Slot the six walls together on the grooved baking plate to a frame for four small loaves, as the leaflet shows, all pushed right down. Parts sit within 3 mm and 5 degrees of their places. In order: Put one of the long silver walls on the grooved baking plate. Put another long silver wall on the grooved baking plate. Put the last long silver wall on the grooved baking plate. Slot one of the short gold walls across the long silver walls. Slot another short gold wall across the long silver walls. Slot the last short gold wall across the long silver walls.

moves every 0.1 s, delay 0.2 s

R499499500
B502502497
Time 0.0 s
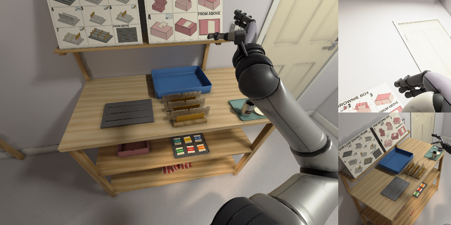C546 R537531361444498583576460551081t513490603i518589604m503590605r489590602e593591284 E470545

B508506488
B516512476
R495500500 B525517463
B532522452
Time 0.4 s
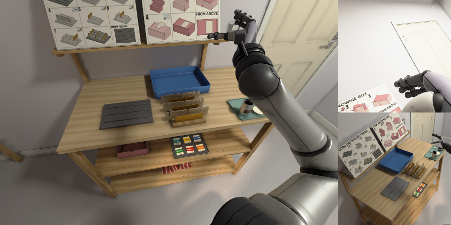C546 R537531362444497583576460551081t513490603i518589604m503590605r489590602e591591285 E470545

B539527443
B545530435
B549533428
R498500502 B552534423
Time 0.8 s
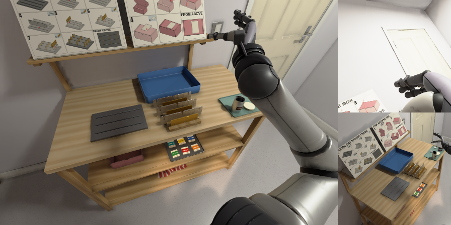C546 R537531361444497583576460551081t513490603i518589604m503590605r489590602e592591285 E470545

B554535420
B555535420
B554535422
B551534425
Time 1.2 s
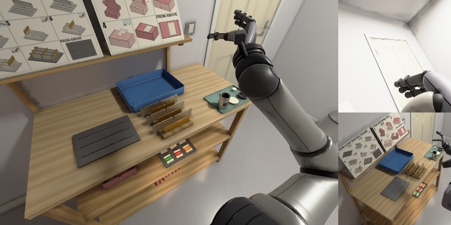C546 R538531362444498583576460551081t513490603i518589604m503590605r489590602e593591284 E470545

B547531431
B542528438
B535524447
B528520458
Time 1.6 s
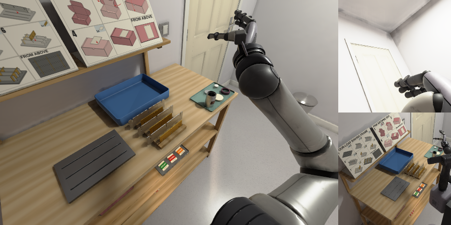C546 R538531362444498583576460551081t513490603i518589604m503590605r489590602e593591284 E470545

B520514469
B512509481
hold
hold
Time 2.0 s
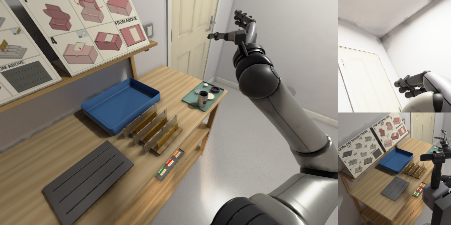C546 R538531362444498583576460551081t513490603i518589604m503590605r489590602e594591284 E470545

hold
hold
hold
hold
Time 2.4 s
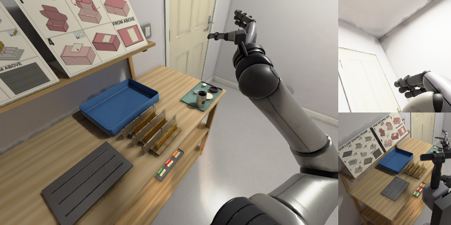C546 R537531362444498583576460551081t513490603i518589604m503590605r489590602e592591284 E470545

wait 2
E504501
E524507
E554516
E581524
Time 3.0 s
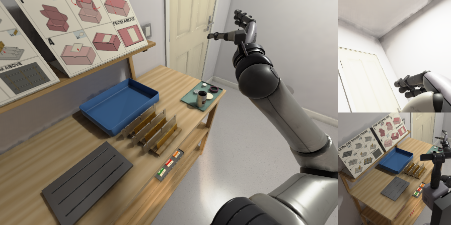C546 R538531361444498583577460550081t513490603i518589604m503590605r489590602e593591283 E471545

E592528
E579524
E551515
hold
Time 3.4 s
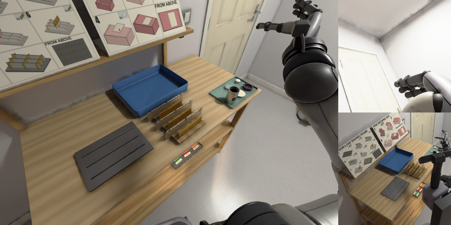C551 R577529343473498596588460524081t513490603i518589604m503590605r489590602e605589252 E489551

hold
hold
hold
hold
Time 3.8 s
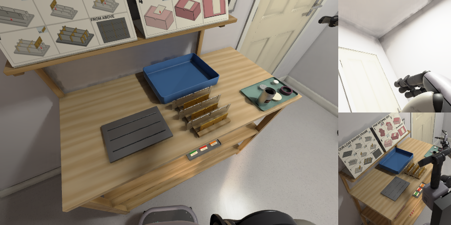C553 R591528333485498599591460512081t513490603i518589604m503590605r489590602e607588239 E496553

hold
R493504505501497496500t500501500r500497500
R487510511502493493500t500507502i500496501m500498500r500494500
R479517518503488489500t500503501i500497501m500497500r500497500
R475521522503485486500t500507501i500494501m500491500r500495500
R472526523502482484500i500494500m500495500r500495500
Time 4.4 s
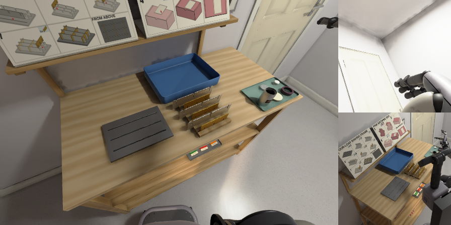C553 R589530335481497598588455516081t513493604i518587605m503589605r490586602e607590238 E496553

R471529523501481484500t500508500i500492500m500492500r500492500
R471531521499480485500t500503500i500496500r500495500
R471533521498480486500t500506500i500496500m500492500r500495500
R471535519496479486500t500503500i500496500m500495500r500495500
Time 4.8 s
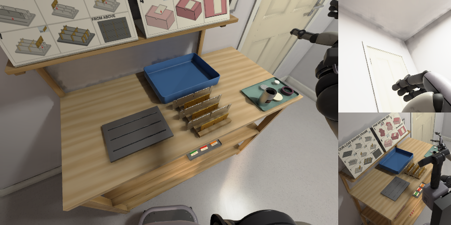C553 R579539342461500592574440531067t513500605i518578605m503580605r490579602e606592237 E496553

R471536518495479487500t500506500i500492500m500495500r500495500
R472538516493479487500t500508500i500496500m500495500r500495500
R473538514492480488500t500506500i500496500m500495500r500495500
R474540513490480489500t500507500i500496500m500495500r500495500
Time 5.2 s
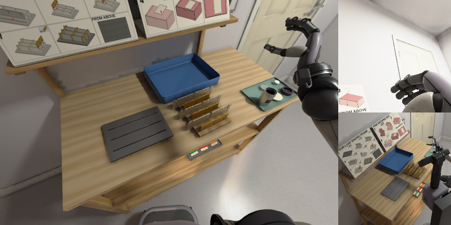C553 R569551349441512580554432549055t513505605i518572606m503573605r490573602e607590238 E496553

R474540512490481489500t500505500i500492500m500495500r500495500
R475541510489481489500t500503500i500495500m500495500r500495500
R476541509488481490500t500503500i500495500m500495500r500495500
R477542507486481491500t500504500i500494500m500495500r500495500
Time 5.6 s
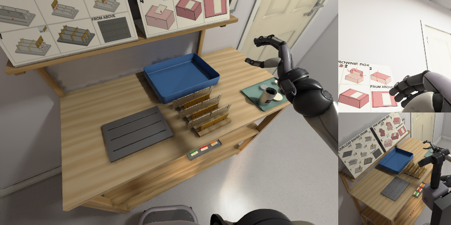C553 R560565352428528563532433567041t513513605i518566606m503567605r490567602e608583241 E496553

R478543506485481491500t500505500m500495500r500495500
R479544504485482491500t500505500i500494500m500495500r500495500
R480543502485482491500t500506500i500495500m500495500r500495500
R481543500484483492500t500503499i500498500m500499500r500496500
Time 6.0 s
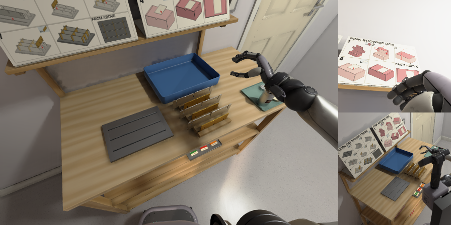C553 R553580354420544540508442581031t513517605i518560606m503561605r490561602e607577248 E496553

R482542499483483492500t500510497i500494498m500497499r500497500
R484542498483484492500t500503500i500499500m500497500
R485541497483484492500t500505499i500496499m500498499
R486540495482484492500t501510497i500494498m500497499
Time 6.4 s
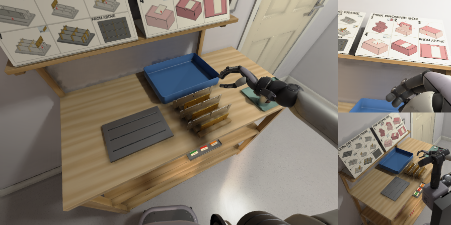C553 R547595353419557514486458590018t513525604i518554605m503557605r490556602e605574257 E496553

R487540494482484493500t500498500i500501500m500499500
R487539494482485493500m500500501
R488538494483486493500t499493502
R490536494486489494500
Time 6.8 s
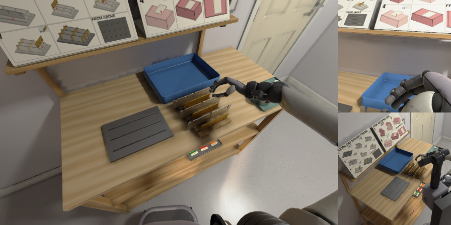C553 R543609351424563487466479592012t513529603i518552604m504555605r490556602e602572267 E496553

R493531496491493496500
R496521497495496498500
R498510498
hold
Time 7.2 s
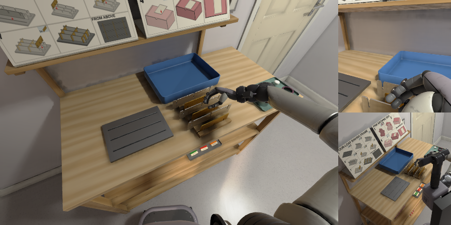C553 R540621349430564468455495589019t512524604i518555605m503555605r490556602e598572275 E496553

hold
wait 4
R498498499
hold
hold
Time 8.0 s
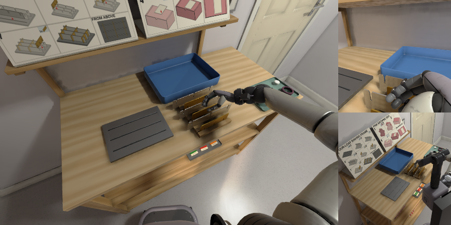C553 R540622348431564466454497589019t512523604i518555605m503555605r490556602e598572275 E496553

hold
R505506495500501500500i500501500
R510514491r500499500
R510523490t501505499i500498500m500499500
R506527493500501499500t500502500i500498500m500498500r500499500
